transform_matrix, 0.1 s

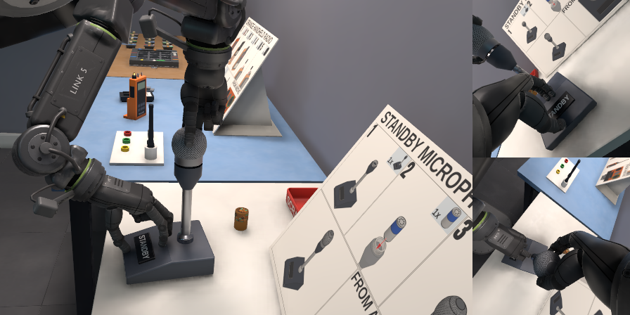R 477 -2 198, -10 -49 -86, 10 86 -50, 44, tips 12 11 105, 20 68 105, 5 68 105, -8 36 47, -18 35 42. L 413 -12 37, 26 4 -96, -96 3 -26, 43, tips 13 -11 104, 20 -67 105, 5 -68 105, -8 -34 55, -18 -33 50. Base. Camera 427 -625 448, 17 90 -40, 98 -15 8
right matrix: -0.989 0.102 -0.103 0.477 0.140 0.859 -0.492 -0.002 0.038 -0.501 -0.865 0.198; gripper: 0.044; thumb: 0.012 0.011 0.105; index: 0.020 0.068 0.105; middle: 0.005 0.068 0.105; ring: -0.008 0.036 0.047; little: -0.018 0.035 0.042
left matrix: -0.021 -0.965 0.262 0.413 -0.999 0.032 0.039 -0.012 -0.047 -0.261 -0.964 0.037; gripper: 0.043; thumb: 0.013 -0.011 0.104; index: 0.020 -0.067 0.105; middle: 0.005 -0.068 0.105; ring: -0.008 -0.034 0.055; little: -0.018 -0.033 0.050
base: 0.000 0.000 0.000

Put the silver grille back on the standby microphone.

right matrix: -0.669 0.632 -0.391 0.479 0.743 0.593 -0.311 -0.004 0.035 -0.499 -0.866 0.196; gripper: 0.029; thumb: 0.015 0.034 0.100; index: 0.019 0.057 0.104; middle: 0.004 0.057 0.103; ring: -0.008 0.036 0.046
left matrix: -0.020 -0.967 0.254 0.413 -0.999 0.032 0.041 -0.012 -0.048 -0.253 -0.966 0.032; thumb: 0.013 -0.012 0.104; middle: 0.005 -0.068 0.107; ring: -0.009 -0.034 0.055; little: -0.018 -0.033 0.049
